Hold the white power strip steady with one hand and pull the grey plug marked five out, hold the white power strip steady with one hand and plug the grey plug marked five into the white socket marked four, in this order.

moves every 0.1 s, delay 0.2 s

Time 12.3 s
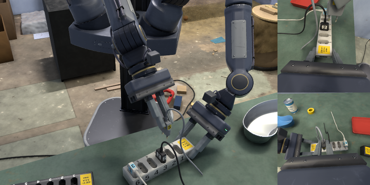C537 R517624382539568438415500447013e474556489 L530652388437567460447500585050e569557466

R492526483
R500527489
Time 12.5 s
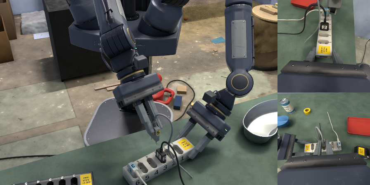C537 R509624376539568438415500447013e470557486 L530652388437567460447500585050e569557466

R502520493
R502511496
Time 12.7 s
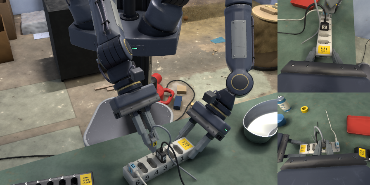C537 R509631373539569438415500447013e468564482 L530652388437567460447500585050e569557466

hold
hold
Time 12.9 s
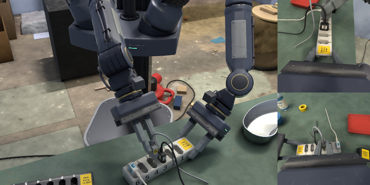C537 R509635372539568438415500447013e468569481 L530652388437567460447500585050e569557466

R499499501
hold
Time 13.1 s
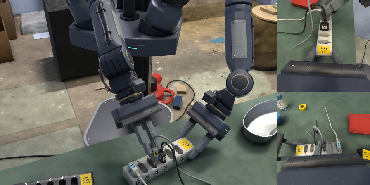C537 R509635372539568438415500447013e468571480 L530652388437567460447500585050e569557466

hold
R499505501
R499510501
R499513500
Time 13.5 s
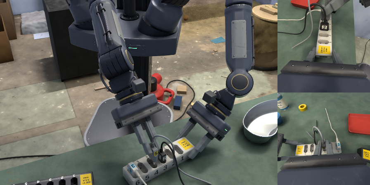C537 R509635372539568438415500447013e468570480 L530652388437567460447500585050e569557466

R500512500
R500512501
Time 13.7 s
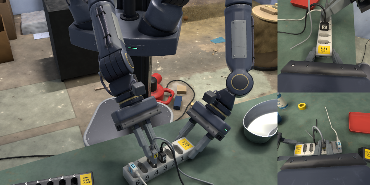C537 R509638372539568438415500447013e468572480 L530652388437567460447500585050e569557466

R499512501
R499514501
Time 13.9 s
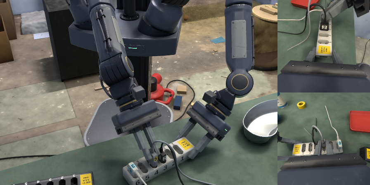C537 R509640371539568438415500447013e468574479 L530652388437567460447500585050e569557466

R499517501
R499517501
